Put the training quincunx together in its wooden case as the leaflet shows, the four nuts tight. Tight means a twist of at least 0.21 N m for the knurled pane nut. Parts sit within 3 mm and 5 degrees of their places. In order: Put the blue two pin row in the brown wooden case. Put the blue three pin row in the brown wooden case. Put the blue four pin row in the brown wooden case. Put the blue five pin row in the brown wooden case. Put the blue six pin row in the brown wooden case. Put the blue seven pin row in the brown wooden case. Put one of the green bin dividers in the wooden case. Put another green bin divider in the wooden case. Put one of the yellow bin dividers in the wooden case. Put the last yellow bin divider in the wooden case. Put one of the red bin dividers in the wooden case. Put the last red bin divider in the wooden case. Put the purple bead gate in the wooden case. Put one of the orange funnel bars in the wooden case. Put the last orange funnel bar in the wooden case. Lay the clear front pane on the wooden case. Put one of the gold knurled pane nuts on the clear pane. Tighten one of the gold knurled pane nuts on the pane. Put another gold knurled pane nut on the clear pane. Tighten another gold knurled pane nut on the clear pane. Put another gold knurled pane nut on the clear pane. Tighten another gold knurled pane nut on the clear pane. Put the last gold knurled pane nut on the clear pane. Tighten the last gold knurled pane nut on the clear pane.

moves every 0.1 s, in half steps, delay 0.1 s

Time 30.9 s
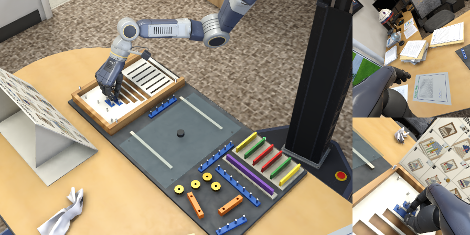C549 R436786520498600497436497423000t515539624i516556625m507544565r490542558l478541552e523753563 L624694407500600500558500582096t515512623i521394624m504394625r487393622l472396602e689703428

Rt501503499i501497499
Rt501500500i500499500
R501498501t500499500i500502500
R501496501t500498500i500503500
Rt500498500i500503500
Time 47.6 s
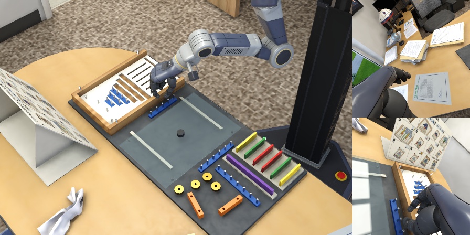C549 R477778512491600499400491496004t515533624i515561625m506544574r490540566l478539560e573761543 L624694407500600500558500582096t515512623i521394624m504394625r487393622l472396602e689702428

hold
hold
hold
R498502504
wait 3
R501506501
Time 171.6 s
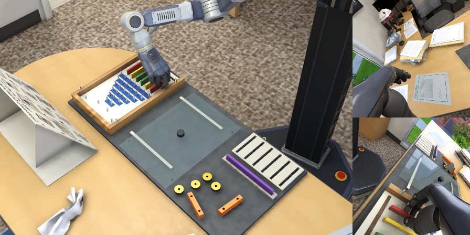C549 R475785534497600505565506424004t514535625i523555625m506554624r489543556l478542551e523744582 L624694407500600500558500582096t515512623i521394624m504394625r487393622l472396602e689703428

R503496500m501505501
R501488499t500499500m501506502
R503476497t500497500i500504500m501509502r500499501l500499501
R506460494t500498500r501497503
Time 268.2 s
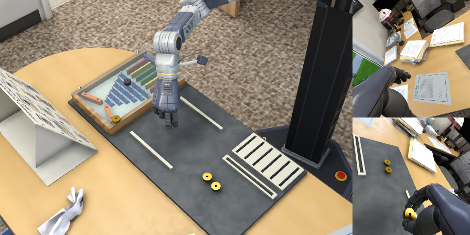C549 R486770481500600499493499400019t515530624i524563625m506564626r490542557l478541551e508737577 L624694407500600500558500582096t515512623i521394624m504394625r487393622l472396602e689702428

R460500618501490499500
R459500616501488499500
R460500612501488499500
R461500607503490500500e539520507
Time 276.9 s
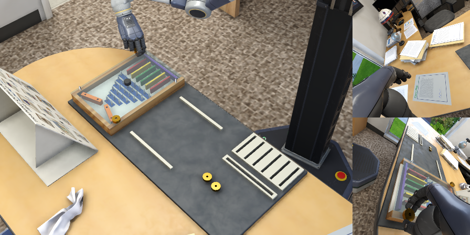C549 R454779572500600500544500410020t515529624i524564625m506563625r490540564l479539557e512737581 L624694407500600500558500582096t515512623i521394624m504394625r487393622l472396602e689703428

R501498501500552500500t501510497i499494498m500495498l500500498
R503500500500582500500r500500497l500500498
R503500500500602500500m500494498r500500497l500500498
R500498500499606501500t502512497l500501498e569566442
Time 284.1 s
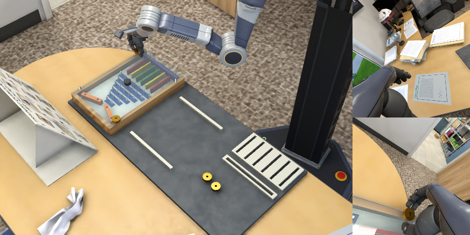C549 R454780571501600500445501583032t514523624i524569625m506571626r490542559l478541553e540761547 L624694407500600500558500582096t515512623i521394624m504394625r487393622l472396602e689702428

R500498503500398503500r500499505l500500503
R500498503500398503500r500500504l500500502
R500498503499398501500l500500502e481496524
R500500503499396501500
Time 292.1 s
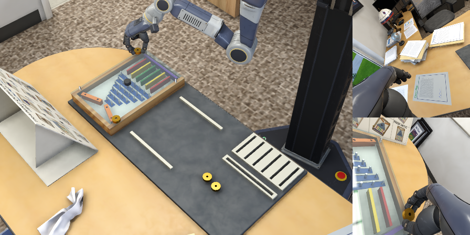C549 R454780572500600500402500520019t515529624i525562626m506564625r490542556l478542551e547762550 L624694407500600500558500582096t515512623i521394624m504394625r487393622l472396602e689702428

R500500500500606500500
R500500500500608500500
R500500500499610499500
R501500501499606499500t501512497i498494498m500492497r500501499
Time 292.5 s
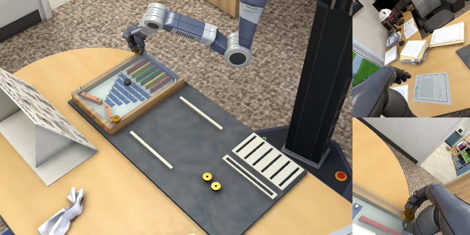C549 R454780572500600500446500584019t515529624i525562626m506564625r490542556l478542551e540761547 L624694407500600500558500582096t515512623i521394624m504394625r487393622l472396602e689702428

R500500500501582499500t500504499i499498499m500497499r500501500
R500498500500550497500t500499500i500501500m500501500r500499500
R501498501499508499500t500498500i501502500m500502500r500499500
R501498501500468500500t501497500i500503500m500503500
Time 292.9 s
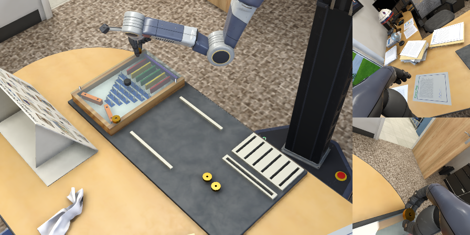C549 R454780572500600500505500600021t514528624i524563625m507565626r490542556l478542551e526757544 L624694407500600500558500582096t515512623i521394624m504394625r487393622l472396602e689703428

R501498501500430500500t501496500i500504500m500504500
R501500501499404499500t500495500i499507500m500505500r500499502l501498502
R503500500500394500500t500497500r500499506l501498505
R503500500499392501500r500499505l500499504
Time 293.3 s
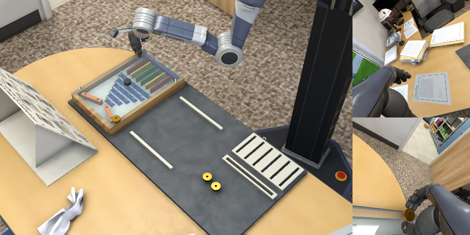C549 R454780572500600500469500595028t515525624i525567626m507569626r490541556l478542551e536760546 L624694407500600500558500582096t515512623i521394624m504394625r487393622l472396602e689703428

R501500501499394501500l500499503
R500498503500398503500r500500502l500500502e522502512
R500498503500398503500r500500502
R500500503499396501500r500500502l500500502
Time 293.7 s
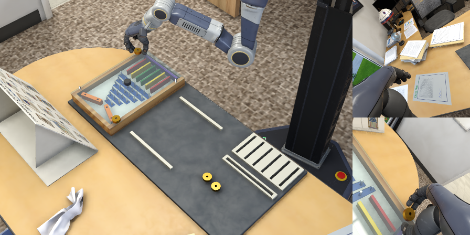C549 R454780571501600500406501534034t515522624i524572625m507572626r490540562l478539556e546762548 L624694407500600500558500582096t515512623i521394624m504394625r487393622l472396602e689702428

R500500503499394501500r500500502
R500500503499392501500r500500502l500500502
R500498503497392500500r500500502
R501498501497392500500l501500501
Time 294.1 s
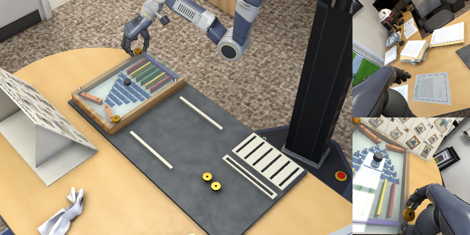C549 R454780572500600501410501455034t515522624i524572625m507572626r490540565l478539558e537760554 L624694407500600500558500582096t515512623i521394624m504394625r487393622l472396602e689703428

R500498500497390500500e433458569
R500498503500390500500t500502500i500498500m500497500
R503498506500402500500t500505500i500495500m500494500
R501498501499416499500i500495500m500494500
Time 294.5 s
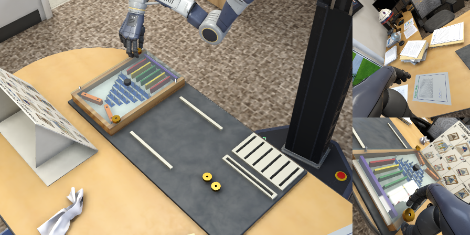C549 R454780572500600501473500404033t515523624i524571625m507571626r490540566l479539559e522751568 L624694407500600500558500582096t515512623i521394624m504394625r487393622l472396602e689703428

R500498500500424500500t500504500i500495500m500494500e459450544
R500498500500436500500t500504500i500495500m500494500e475452552
R503498503500452500500t500499500i500495500m500494500e482458545
R503498503499472501500i500494500m500500499
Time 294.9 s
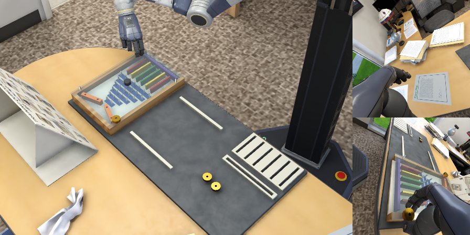C549 R454780572500600500531500405023t516527625i524565626m507564626r490540566l479539559e513740577 L624694407500600500558500582096t515512623i521394624m504394625r487393622l472396602e689703428

Rt500507499i499497499m500496498
Rt501514497i499494498m500493497r500500497l500500498
Rt501519495i498492497m499490496
Ri499491497r500500497l501500497
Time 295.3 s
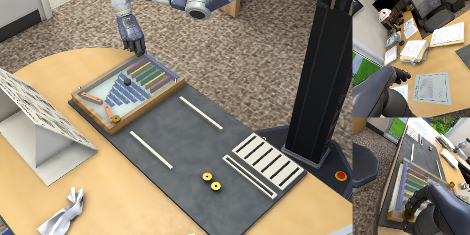C549 R454780572500600500543500410021t515527625i524564626m507563626r490540565l479539559e512737580 L624694407500600500558500582096t515512623i521394624m504394625r487393622l472396602e689703428

R503498503500514500500t503527490i498486495m499485493r500500497
R503498503500530500500t505534485i497482493m499481491r500500497l501501498
R503498503500544500500t505534485r500500497l500500498
R503498503500556500500t506534485i497481492m500480490r500500497l500500498
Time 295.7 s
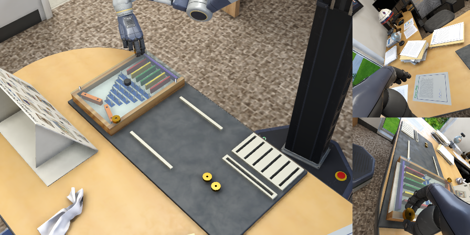C549 R454780572500600500533500406018t514529624i524563625m505563626r490540561l479540556e514739580 L624694407500600500558500582096t515512623i521394624m504394625r487393622l472396602e689703428

R501498501500574500500i498480492m501481491l500500498e553544486
R503498500501590499500t505534485r500501497l500501498
R504498502500598500500e562558444
R504498502500600500500e554556421
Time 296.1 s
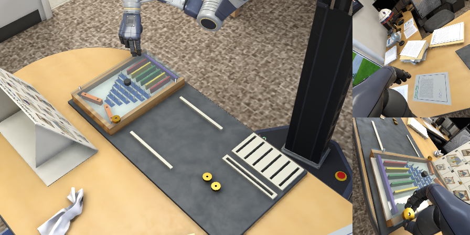C549 R454780572500600500480500402018t514529624i525562625m508562626r490540558l479540553e524748576 L624694407500600500558500582096t515512623i521394624m504394625r487393622l472396602e689702428

R503498500500600500500t507535485i495482493m497480490r500501499l500501499e550548414
R503500500500600500500
R504500502500600500500
R503500500500600500500t507535484r499501499l500501499
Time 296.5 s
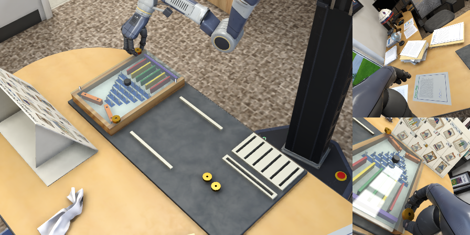C549 R454780572500600500418500442018t514529624i524562625m508562626r490541557l478541552e536759560 L624694407500600500558500582096t515512623i521394624m504394625r487393622l472396602e689702428

R503500500500600500500
R503500500500600500500
R501500499500600500500
R501500499500598500500
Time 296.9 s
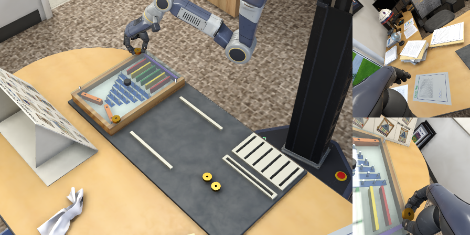C549 R454780572501600500401501514018t515529624i524563625m508562626r490542556l478542551e546762550 L624694407500600500558500582096t515512623i521394624m504394625r487393622l472396602e689702428

R500498497501590501500
R499498499501578501500
R500498500500568500500
R500498500500562500500t511536484i497483493r500501500
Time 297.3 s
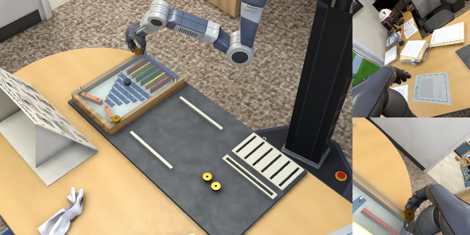C549 R454780572500600500431500573018t511529624i524562625m508563626r490542556l478542551e544762549 L624694407500600500558500582096t515512623i521394624m504394625r487393622l472396602e689703428

R500498500500558500500t513536484m497478489
R501498501501552499500
R503498503499544499500i498486495m495476488
R503498503499538499500
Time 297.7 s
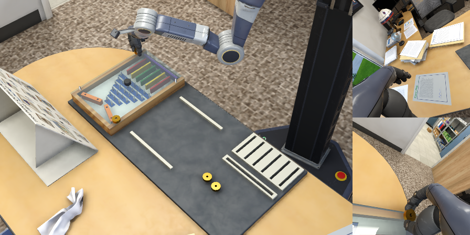C549 R453780571500600500468499595017t512530624i524559624m511564626r490543556l478542551e535760548 L624694407500600500558500582096t515512623i521394624m504394625r487393622l472396602e689703428

R504498502500532500500t514536484i497488495m493475487
R504498502500524500500e480492505
R504498502500514500500t516536483m494474486
Rm497475487
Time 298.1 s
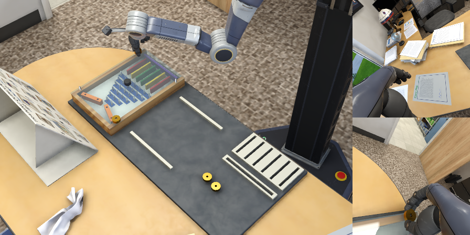C549 R453780571500600500490500600017t511530624i524558624m508565626r490543556l478542551e529758548 L624694407500600500558500582096t515512623i521394624m504394625r487393622l472396602e689702428

hold
hold
R501498501500500500500
hold
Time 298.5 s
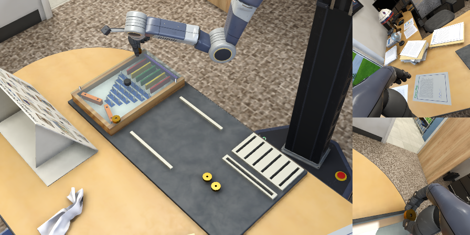C549 R453780572500600500492499600017t515530624i524559625m508564626r490543556l478542551e529758549 L624694407500600500558500582096t515512623i521394624m504394625r487393622l472396602e689703428

hold
hold
R504498502500504500500t509526490i498492497m498482492
R506498503499508499500t503508498i500498499m499494498
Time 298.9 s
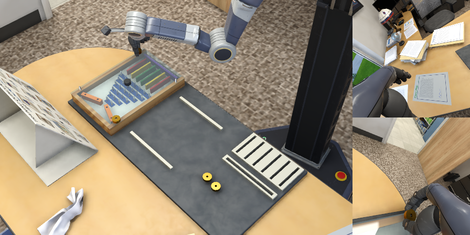C549 R453780572500600501492499600017t515530624i524559625m508564626r490543556l478542551e529758549 L624694407500600500558500582096t515512623i521394624m504394625r487393622l472396602e689702428

R506498503499510499500t500499500i500501500m500501500
Rt500498500i500502500m500502500
R504498502500504500500t501497500i500503500m500503500
Rt501497500i500504500m500504500
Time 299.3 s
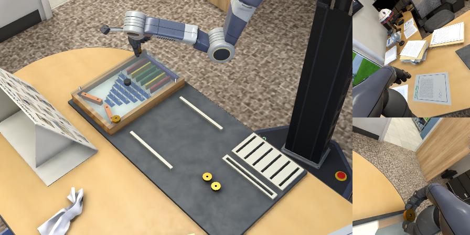C549 R453780572500600500496500600023t514526624i524562625m508567626r490543556l478542551e528757548 L624694407500600500558500582096t515512623i521394624m504394625r487393622l472396602e689702428

Rt501494500i500509500m499505499r500499502l500500503
Rt500496500i499510500r500498506l500499504
Rt500498500i499506500r500499504l501497506
Rm499500500r500497504l501498503
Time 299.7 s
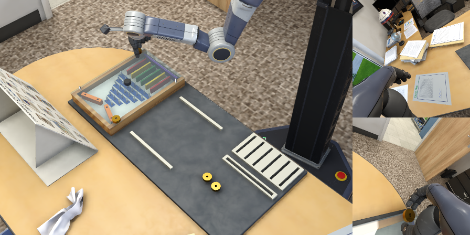C549 R454780572500600500497500600035t515522624i524571625m507572625r490541560l478541554e527757548 L624694407500600500558500582096t515512623i521394624m504394625r487393622l472396602e689703428

R499500501i500499500r500498504l500500502
Rl500500502
R500500500
Rr500501501
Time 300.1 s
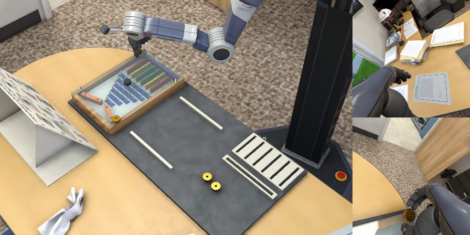C549 R453780572500600500497500600035t515522624i524571625m506571625r490539564l478540558e527757548 L624694407500600500558500582096t515512623i521394624m504394625r487393622l472396602e689703428

Rr500501501l501500501
Rt500501500r500501501
R501500501499490501500
R504498502499472501500r500500501l500499501
R506498500500446500500
R503500500500416500500
